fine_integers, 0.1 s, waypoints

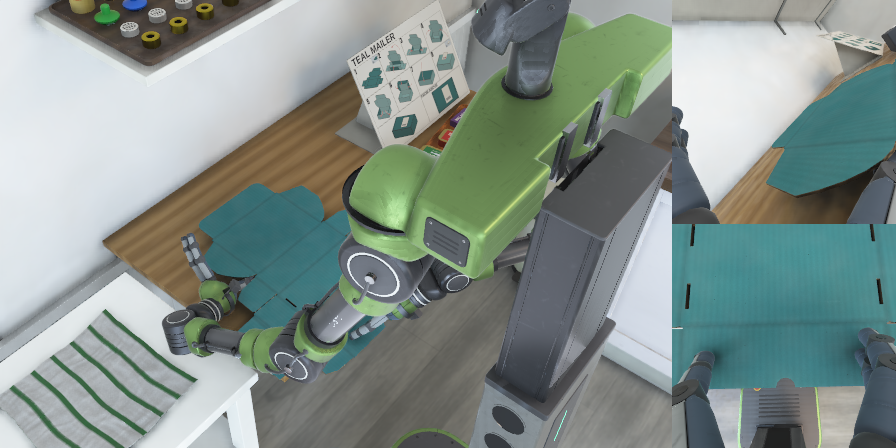R 290 -43 888, 62 -1 -79, 5 -100 5, 126, tips 0 -85 139, 12 84 141, -12 84 140. L 627 95 963, 57 -78 25, -47 -56 -68, 126, tips 0 102 128, 12 -102 129, -12 -102 129. Base. Camera -318 811 2221, 46 -54 -71, -76 -65 0
28997,-4254,88824,29437,933,10124,12610,0,-8537,13934,1151,8395,14065,-1152,8411,14038,62712,9525,96281,12024,-14057,23867,12610,0,10177,12763,1152,-10154,12907,-1151,-10195,12877,0,0,0

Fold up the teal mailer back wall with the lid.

31365,-4233,91428,29408,960,10087,12610,0,-8520,13952,1152,8399,14107,-1152,8481,13981,62701,9460,96258,12022,-14043,23857,12610,0,10289,12656,1152,-10121,12943,-1151,-10331,12749,1,1,1
